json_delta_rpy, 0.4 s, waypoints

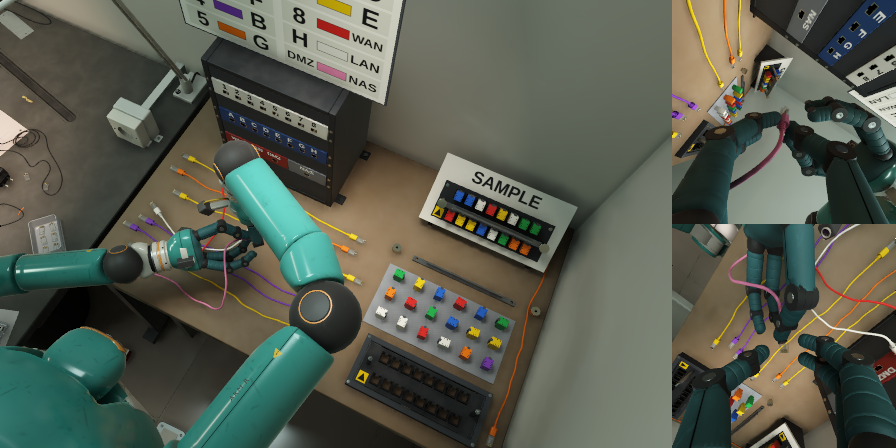R 507 -69 192, 0 0 -100, 69 72 0, 31, tips 0 -25 146, 12 24 147, -12 23 147. L 488 -59 165, 67 -74 -2, 38 32 87, 12, tips 0 7 145, 12 -11 144, -12 -33 147. Base. Camera 158 -394 1171, 40 17 -90, 46 -89 3

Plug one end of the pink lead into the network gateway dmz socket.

{"right": {"position": {"x": 0.3, "y": -60.6, "z": 19.7}, "rotation": {"roll": -4.8, "pitch": -10.7, "yaw": 16.2}, "thumb": {"thumb_x": 0.0, "thumb_y": -0.1, "thumb_z": 0.0}, "index": {"index_x": 0.0, "index_y": 0.1, "index_z": -0.1}, "middle": {"middle_x": 0.0, "middle_y": 0.1, "middle_z": -0.1}}, "left": {"position": {"x": 15.4, "y": 14.3, "z": -8.9}, "rotation": {"roll": 0.5, "pitch": 1.9, "yaw": 4.0}, "grip": 0.00, "thumb": {"thumb_x": 0.0, "thumb_y": -16.3, "thumb_z": -7.8}, "index": {"index_x": 0.0, "index_y": 21.2, "index_z": -11.0}, "middle": {"middle_x": 0.0, "middle_y": -0.4, "middle_z": -0.1}}, "base": {"forward": -0.2, "left": 0.0, "turn_left": 0.0}}
